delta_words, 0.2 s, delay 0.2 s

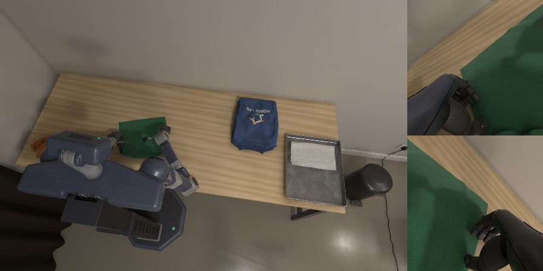R -278 1436 663, 0 100 0, -14 0 99, 36, tips 15 22 124, 22 72 126, 4 73 125, -12 73 122, -28 74 109. L -554 1437 624, 0 100 0, 14 0 -99, 36, tips 15 -22 125, 21 -72 126, 4 -73 125, -13 -73 122, -28 -75 109. Base. Camera 1460, -1 91 42, 100 1 0

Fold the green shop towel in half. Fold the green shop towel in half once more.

R right 1 down 6 tipaway 0 open 1t500500500l500500500 L right 1 down 6 away 1 tipaway 0 close 1t500500500i500500500m500500500l500500500
